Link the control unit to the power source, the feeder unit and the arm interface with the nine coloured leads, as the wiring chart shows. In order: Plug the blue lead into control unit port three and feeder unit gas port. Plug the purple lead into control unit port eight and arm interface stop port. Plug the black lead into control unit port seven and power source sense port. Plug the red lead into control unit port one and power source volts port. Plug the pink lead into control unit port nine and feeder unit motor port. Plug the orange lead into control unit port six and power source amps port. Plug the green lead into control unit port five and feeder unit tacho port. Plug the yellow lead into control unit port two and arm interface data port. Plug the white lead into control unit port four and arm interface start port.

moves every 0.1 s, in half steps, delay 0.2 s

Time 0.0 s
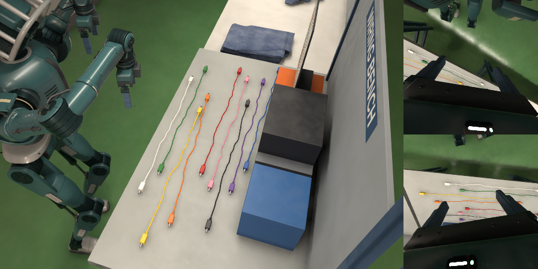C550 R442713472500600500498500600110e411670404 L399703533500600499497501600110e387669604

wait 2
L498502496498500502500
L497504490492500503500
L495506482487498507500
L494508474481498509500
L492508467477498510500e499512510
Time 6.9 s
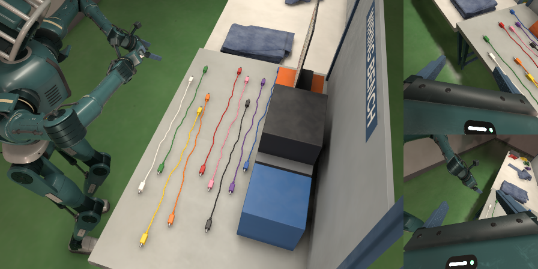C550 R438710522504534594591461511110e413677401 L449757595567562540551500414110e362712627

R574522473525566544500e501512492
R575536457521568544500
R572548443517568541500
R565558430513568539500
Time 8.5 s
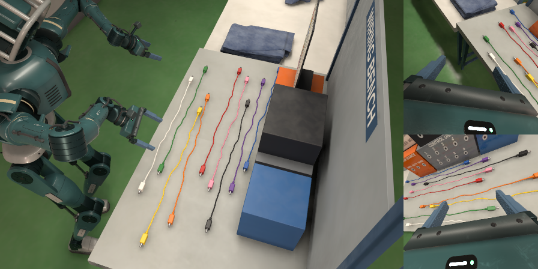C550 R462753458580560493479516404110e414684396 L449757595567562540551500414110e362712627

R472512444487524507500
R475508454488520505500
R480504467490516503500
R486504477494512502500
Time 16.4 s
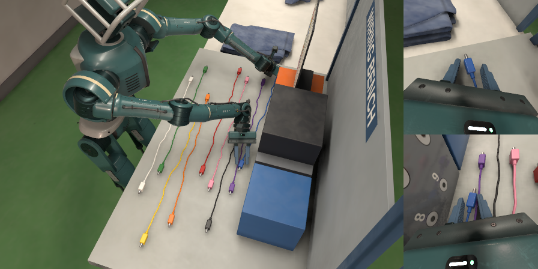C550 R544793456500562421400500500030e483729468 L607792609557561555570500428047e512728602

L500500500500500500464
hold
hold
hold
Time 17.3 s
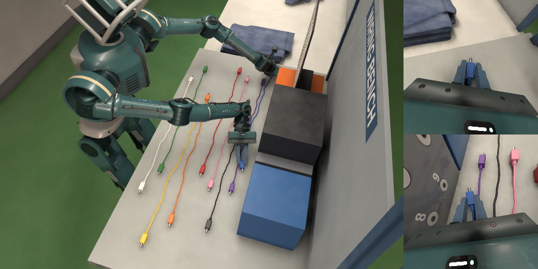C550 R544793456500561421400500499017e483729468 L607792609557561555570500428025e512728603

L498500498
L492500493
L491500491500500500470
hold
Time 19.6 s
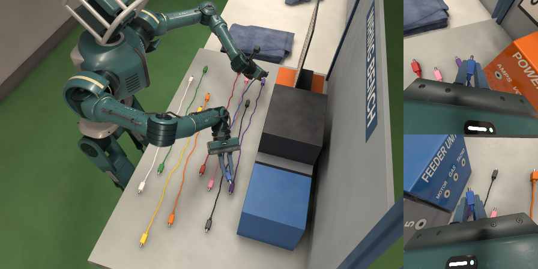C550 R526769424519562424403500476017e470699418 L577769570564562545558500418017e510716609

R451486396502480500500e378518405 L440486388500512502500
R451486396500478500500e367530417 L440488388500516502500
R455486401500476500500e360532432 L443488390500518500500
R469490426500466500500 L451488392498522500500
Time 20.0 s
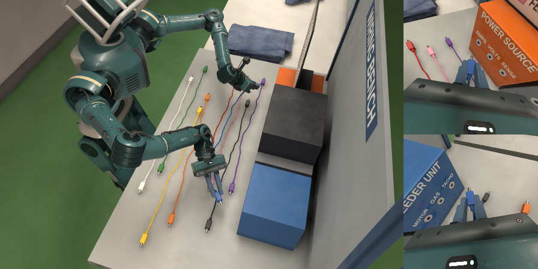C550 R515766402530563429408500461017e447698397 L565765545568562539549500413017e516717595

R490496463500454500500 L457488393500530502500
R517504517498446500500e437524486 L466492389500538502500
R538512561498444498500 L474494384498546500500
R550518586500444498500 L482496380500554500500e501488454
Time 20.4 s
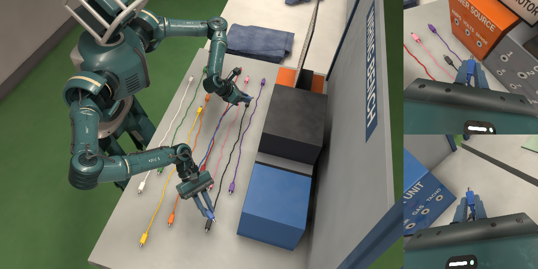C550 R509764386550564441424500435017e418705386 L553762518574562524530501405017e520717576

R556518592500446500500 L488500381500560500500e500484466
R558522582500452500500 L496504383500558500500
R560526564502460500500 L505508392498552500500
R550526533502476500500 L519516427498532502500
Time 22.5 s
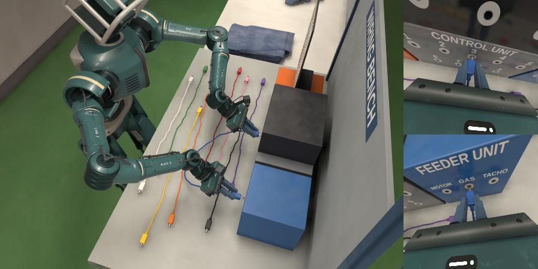C550 R533774410574563477470500404017e433707389 L560766477575562477471500404017e519717562

R524502494 L521504493
R531502492 L514504495
R531502492 L506504498
R527502492
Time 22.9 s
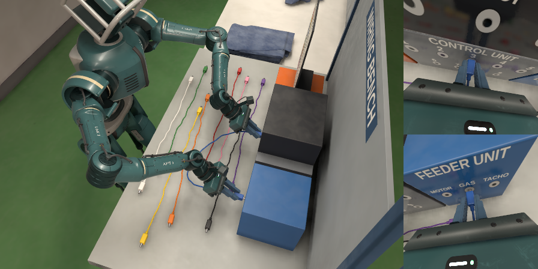C550 R535774409574564477470500405017e435707390 L562766476574563478471500404017e519717561

R520500495
R510500497 L502504498
R502500500 L500504498
R500500502
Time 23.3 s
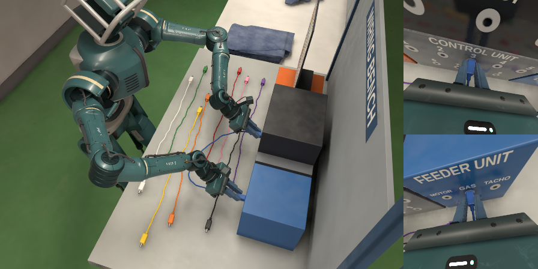C550 R536774408573564477470500405017e436707390 L562766476575562477471500404017e519717561

hold
R502500502
hold
R502500502500498498519 L502504500500500500519
hold
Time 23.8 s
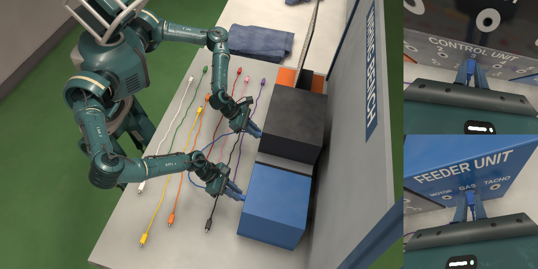C550 R536774408574563477470500405017e436707390 L562766476575562477471500404017e519717561

hold
hold
R496500500 L496498502
R486490503 L479484507
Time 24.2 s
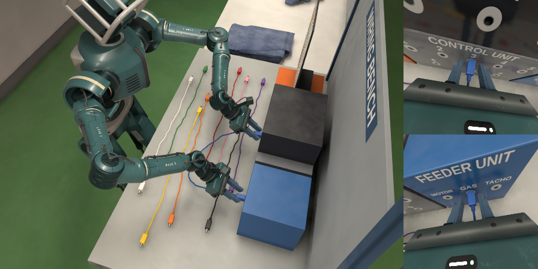C550 R537774409574563477471500404036e435707390 L562766476575562477471500404036e519717561

R473478508500502502500 L467470520500498500540
R465470518500514500500e488482497 L472472558500486500540
R464472528500526500508 L489486595500472500540
R482484531500538502500 L516506617500462500533
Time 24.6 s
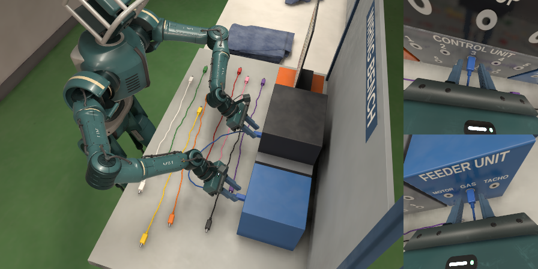C550 R534771409574563477470500405036e433706389 L558763478575562478471500404036e520715563

R500498530500548502500 L533522627500458500500e500504562
R508510529498552500500 L541532629502456500500
R508512529498550500500 L541530629502456500500
R510510529500550500500 L539528629500456500500
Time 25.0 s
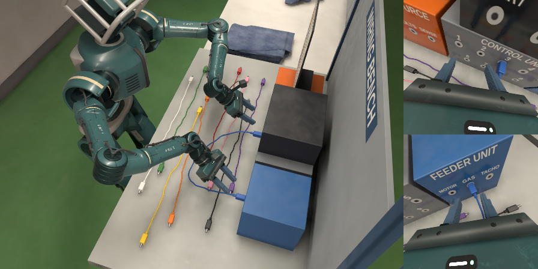C550 R530768416563563455442500419044e446705396 L561764505578562500500500400076e520715579

R510510529500550500500 L537528629500456498500
R508512531498550500500 L537530627502456498500
R506512530498550500500 L537530627502456500500e487508545
R508512533500550500500 L535530627500456500500e487504541
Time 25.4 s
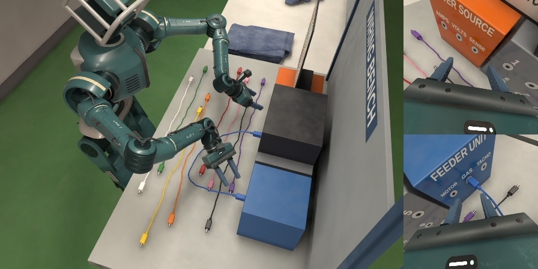C550 R531770421545563436419500442044e459708405 L568770530575562522529500404078e518718589

R508516533500550498500 L535528627500456500500
R506532530500546500500 L536528625500458500500
R506542526500538500500 L534526619500460498500
R503542516500522500500 L524522594500468498500
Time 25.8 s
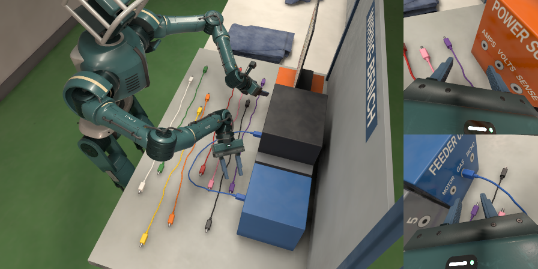C550 R533774429515562423402500481044e475716424 L576777561562562549562500421078e514721600

R500536506 L516514563500476500500
R500524500 L509508541502484500500
R500512500 L506506524502492500500
R500506500 L505504514500496500500
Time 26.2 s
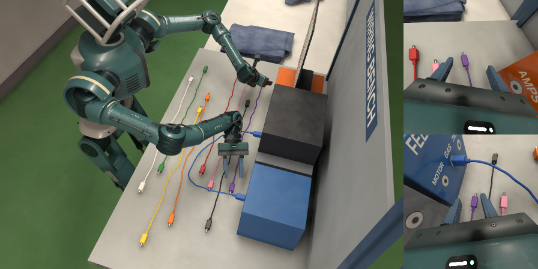C550 R533782432504562421400500495044e477722430 L581781580550562561578500437078e513723603

L503502508
hold
hold
hold
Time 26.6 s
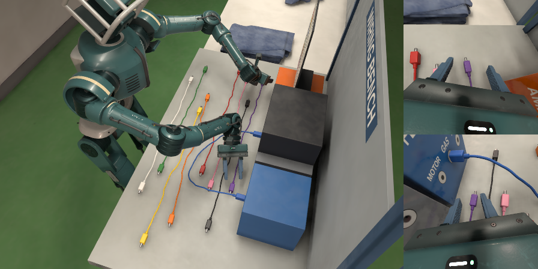C550 R533783432504562421400500495044e477723430 L582782583548562563580500439078e512723603

L500500500500500500464
hold
hold
hold
hold
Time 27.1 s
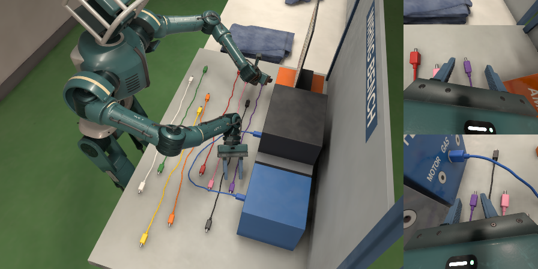C550 R533783432504562421400500495044e477723430 L582782583548561563579500439061e512723603

hold
hold
hold
R501512492 L504512506500498500500
R497532480 L509532517
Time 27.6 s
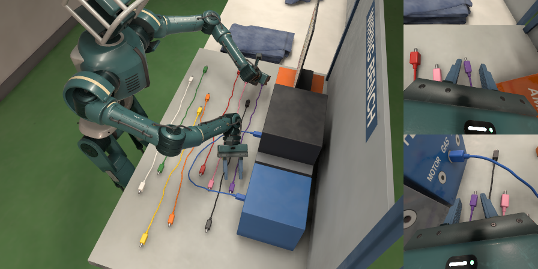C550 R533783432504562421400500495044e477723430 L582782583548561563579500439042e512723603

R498546476 L513546521
R499546484 L509546515
R499532492500498500500 L504534506
R500514498 L500516502
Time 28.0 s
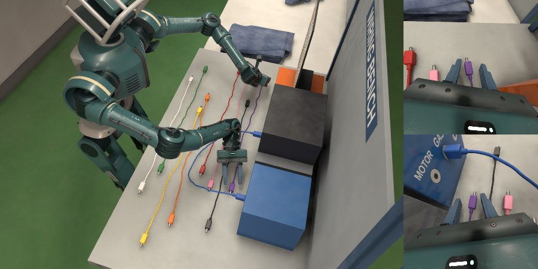C550 R533790428504562421400500495044e476727430 L583789586547561563580500440042e512727602

hold
hold
R500500500500500500460 L500500500500498500460
R500500500500500500460 L500500500500498500460
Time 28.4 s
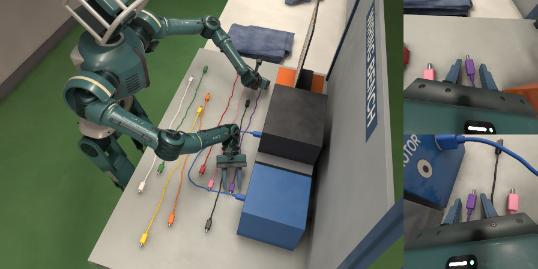C550 R533793428505562421400500494044e476728430 L584792587547561563580500440042e512728602

R500500500500500500460 L500500500500500500463
hold
hold
hold
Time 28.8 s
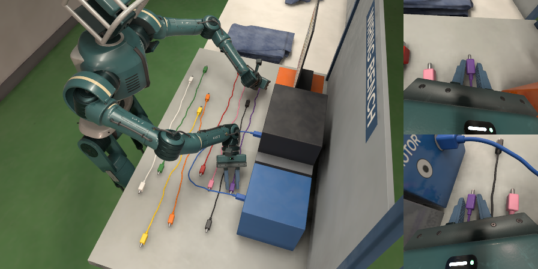C550 R533793428505562421400500494019e476728430 L584792587547561563580500440018e512728602

hold
hold
R496474500e501478492 L498480502e500482506
R490446501e501462484 L494456502
R486418503 L488426499
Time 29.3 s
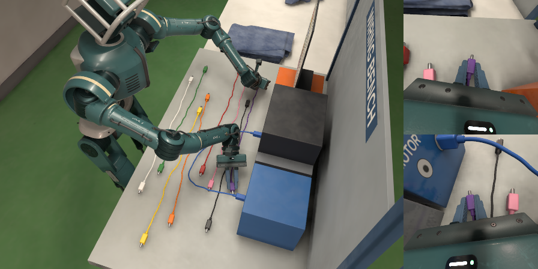C550 R533793428505562421400500494017e476728430 L583792587547561563580500440017e512728602

R479406507500500500500e494436474 L481412491500502500500
R467406520500494498500e492412475 L466416464500504500500e497478514
R447422538502486496500e489402481 L452434435500506500500e509474491
R428458559504476494500e488408493 L446452414500508500500
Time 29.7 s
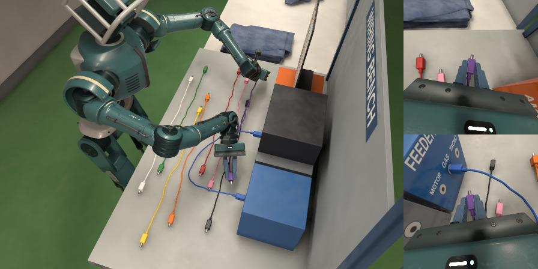C550 R529775429506562422400501493017e475717425 L580776585548562563580500439017e511721606

R411494574504470494500e492436501 L443464402500510500500
R402512581506468494500e498466506 L445470398500514502500
R406512584506466494500e507472521 L451468396500520502500
R416504588509458491500e512478531 L457466391500526500500e520462441
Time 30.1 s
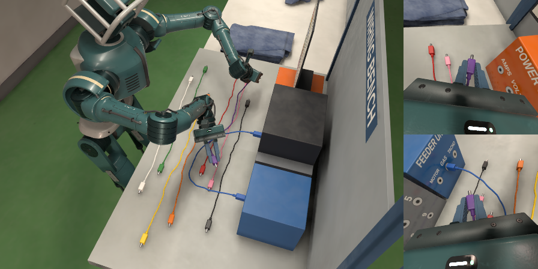C550 R513768443524563427404506473017e473699422 L568766566552562559575500434017e514717602

R436496588509450489500e512494525 L462466389500532500500e521430433
R495476566511446489500e492484495 L468462390500538500500e514428437
R555460542513442489500 L472462388500544502500e506452444
R582464530513440487500 L476462384500550502500
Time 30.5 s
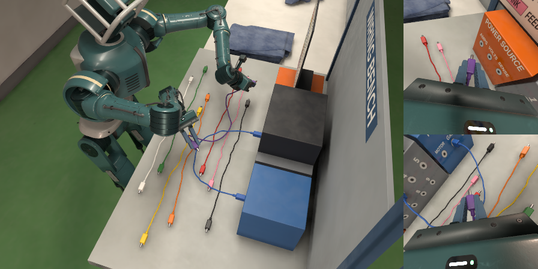C550 R499766462555564447422517440017e474693426 L559757539565562544556500417017e519705586

R580482528513438485500 L480462382500552502500
R574514531513440485500 L480462380500554500500
R572542531511446485500 L478460380498554500500
R585558516507464490500 L476460382498554502500
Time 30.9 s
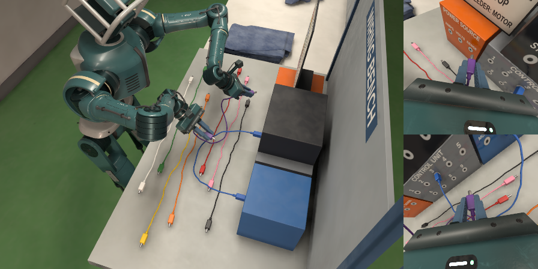C550 R516763468577561482457530415017e465690415 L554749513577562516520501402017e519699576

R604562501e520556505 L478462384500552502500
R615562492502496500500e525566514 L488470389500548500500
R609560489e528558524 L499482402498542500500
R583546490e524538526 L514500437498526500500e501514482
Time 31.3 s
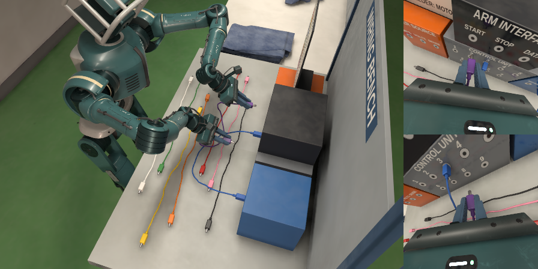C550 R534774470581558496472534410017e466698413 L550741490577563489486501401017e519696570

R556530496e517526519 L526512474
R532518498e511514515 L523514492500502500500
R518510497 L514508497
R508504499 L506504500
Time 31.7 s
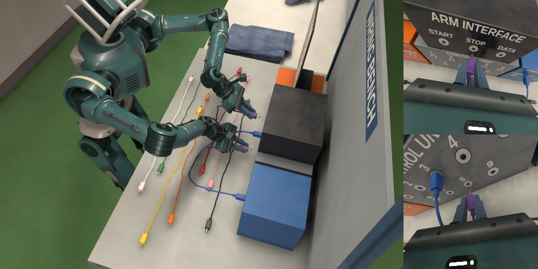C550 R550783468581559497472534410017e471708419 L554742478575562477470500405017e519698564

R504502500 L504500500
hold
hold
hold
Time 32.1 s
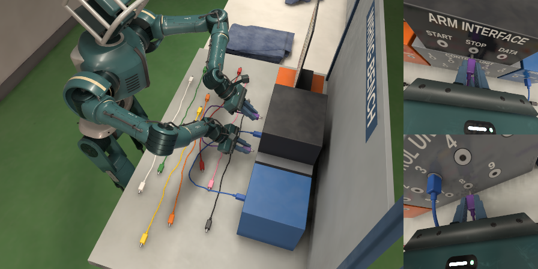C550 R552784468581558497472534410017e472708419 L555742478575562477470500405017e519699564

hold
R504500500 L502500498
R508498501 L504498494
R512498499 L508498495
R516498495 L510498497
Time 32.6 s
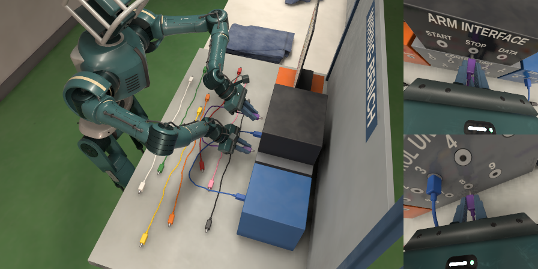C550 R552784468581558497472534410017e472708419 L556742478575562477470500404017e519699564

R521498493 L508500497
R522498494 L506500496
R529500492 L510500497
R537498489 L516500497
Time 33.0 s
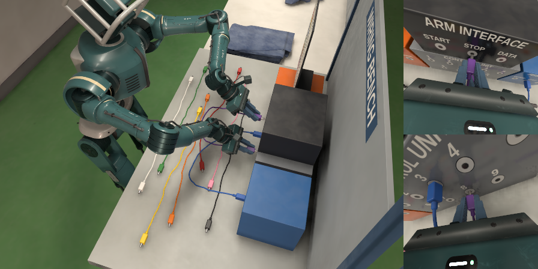C550 R556783467581559497472534410017e473708420 L557742477575562477470500404017e519699563

R531498490 L520502495
R521498493 L523502492
R512498497 L529502490
R506498498 L529502490
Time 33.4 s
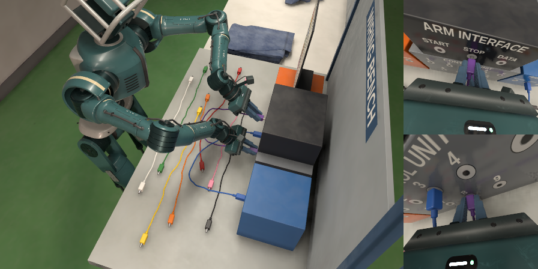C550 R558783466580560497472534410017e473708422 L560742476575563477471500404017e518699562

R504498500 L527504492
L521502493
R502498500 L510502497
R500498502 L502502500
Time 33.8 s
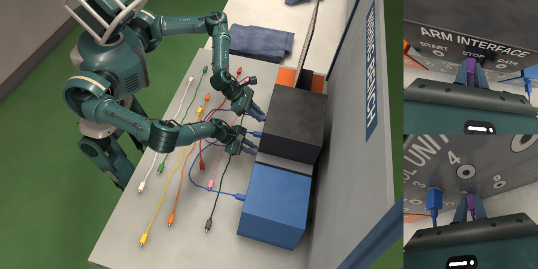C550 R558783466581559497472534410017e473709422 L561742476574563478471501404017e518699562

L500502500
L500502500
hold
hold
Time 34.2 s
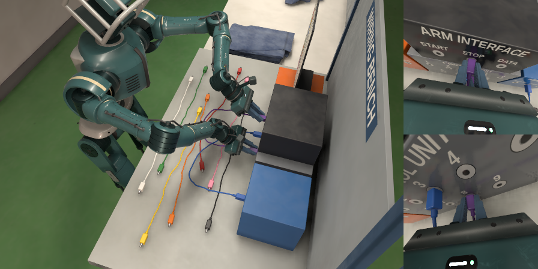C550 R558783466581559497472534410017e473708421 L561742476575562477471500404017e519699562

R500498500500500498519 L500502500500500500519
hold
hold
hold
hold
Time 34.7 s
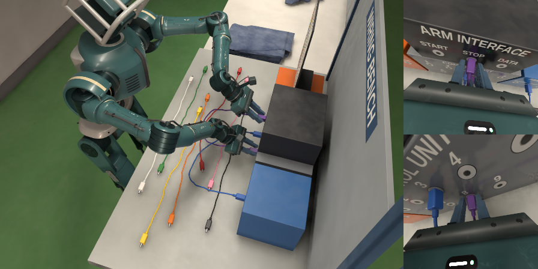C550 R558783466581558497472534410033e473709421 L561742476575562477471500404036e519700562

R500502500
R488492501 L494494502
R466476502 L484486505
R440458502 L465472512
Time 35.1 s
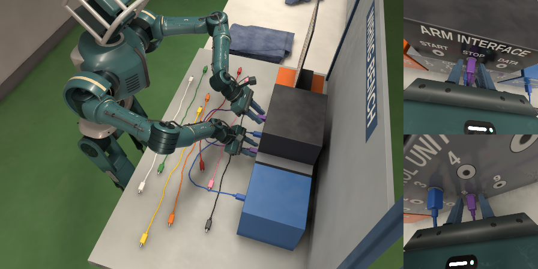C550 R557783466581558497472534410036e473708421 L561742476575562477471500404036e519699562

R420444502e468450466 L449458519
R410436504 L451464539500488500540
R408434504 L468486564500472500540
R406436502498500502500 L489514579500458500540
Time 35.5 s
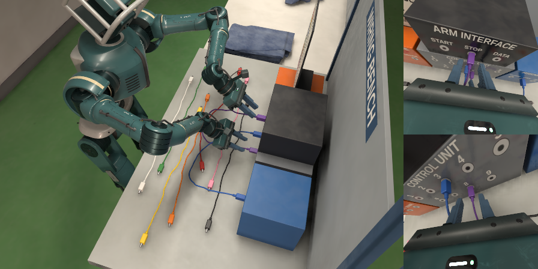C550 R541771467582558497472535410036e466699413 L552734481576562479473500404038e518694566

R406436500498502502500 L508534585500452500500
R418448472498514504508 L518546585502450500500e504516506
R439472426493534510500 L520550586502450500500
R462496389489550513500e473478488 L518548583500450498500
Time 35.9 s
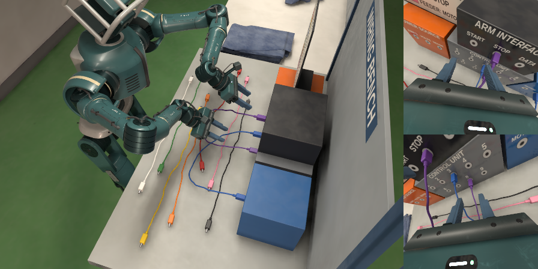C550 R524759467581558496471534411036e459691408 L551739496578562501501500400069e518695568

R481514374489558515500e484488493 L518548583500450498500e504514506
R489520369489562515500e491506489 L516548583500450500500e498492500
R489522367489562515500e491530483 L516544581500450500500e496478496
R487522367487562515500 L514544581502450500500e498490498
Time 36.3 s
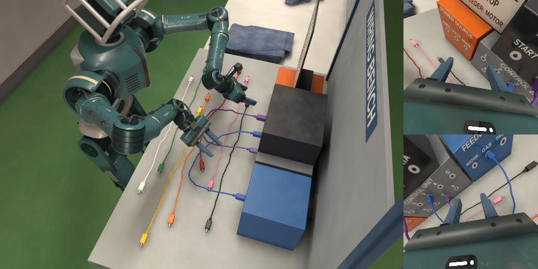C550 R516758443568564464438524426044e452686404 L555750515573562530538500408078e519699570

R485522369487562515500 L512546581502450500500e502510504
R485520373489562515500 L512552581500452500500
R485524375489560515500 L513558577500454498500
R487542393489552511500 L508568561500462500500
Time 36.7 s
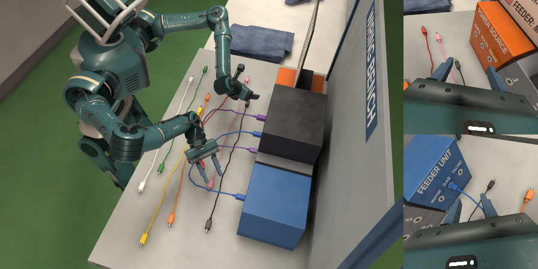C550 R514763415537565433409510460044e451691401 L557760533556562555570500428078e519698570

R491574421491540509500e526564504 L503580538500476500500
R493584453496524506500e522568504 L503572518500488500500
R495570482 L502552504
R500544496 L500530500
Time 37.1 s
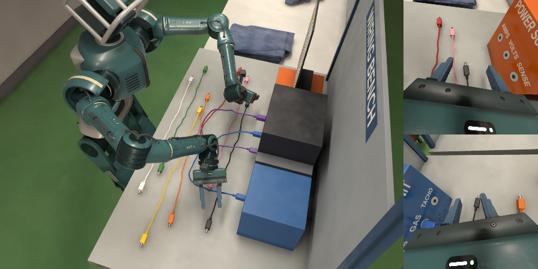C550 R511774395505562422400500493044e454700401 L559776544541561567585500447078e520708572

R500522500 L498514500
R500512502500500500500 L500506500
L500504500
R502502500
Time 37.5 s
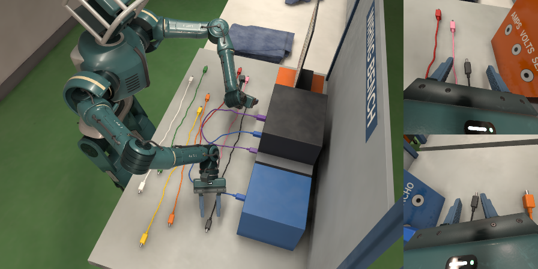C550 R511783393504562421400500495044e456707402 L559782544541561568586500448078e520713571

hold
hold
hold
L500500500500500500461
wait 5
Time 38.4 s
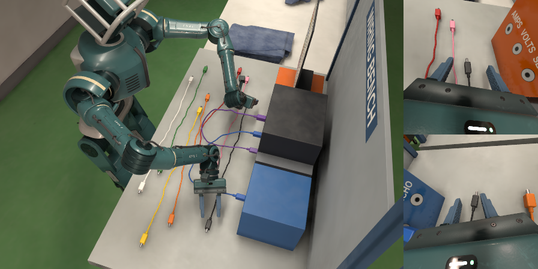C550 R511783393504562421400500495044e456708402 L559782544541561568585500448078e520713571

hold
hold
hold
hold
